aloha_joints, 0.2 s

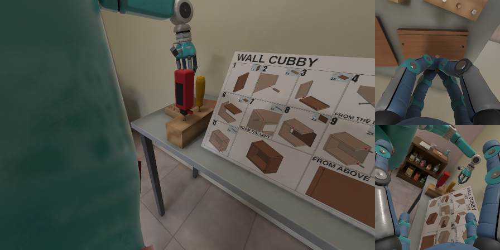R joints 43 36 -12 110 131 -77 61, 342 -94 412, -40 91 -7, 90 37 -24, 126, tips 0 -73 123, 72 0 123, 0 72 123, -72 0 123. L joints 31 88 -35 83 95 -77 -7, 426 586 160, 11 -6 -99, -98 16 -12, 1, tips 0 5 123, 6 0 122, 0 -9 124, -8 0 123. Torso joints 501. Base. Head 60 33. Camera 122 77 295, 43 73 -54, 86 -51 0
[0.541, 1.543, -0.616, 1.456, 1.658, -1.344, -0.129, 0.01, 0.000, 0.005, 0.123, 0.006, 0.000, 0.122, 0.000, -0.009, 0.124, -0.008, 0.000, 0.123, 0.746, 0.622, -0.206, 1.927, 2.287, -1.339, 1.062, 1.00, 0.000, -0.073, 0.123, 0.072, 0.000, 0.123, 0.000, 0.072, 0.123, -0.072, 0.000, 0.123, 0.501, 0.000, 0.000, 0.000, 1.040, 0.569]

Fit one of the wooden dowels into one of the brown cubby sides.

[0.575, 1.432, -0.673, 1.274, 1.568, -1.357, -0.151, 0.00, -0.002, -0.017, 0.106, -0.023, -0.004, 0.098, -0.003, 0.031, 0.083, 0.029, -0.003, 0.086, 0.746, 0.622, -0.206, 1.925, 2.287, -1.340, 1.061, 1.00, 0.000, -0.073, 0.123, 0.072, 0.000, 0.123, 0.000, 0.072, 0.123, -0.072, 0.000, 0.123, 0.501, 0.000, 0.000, 0.000, 1.037, 0.570]
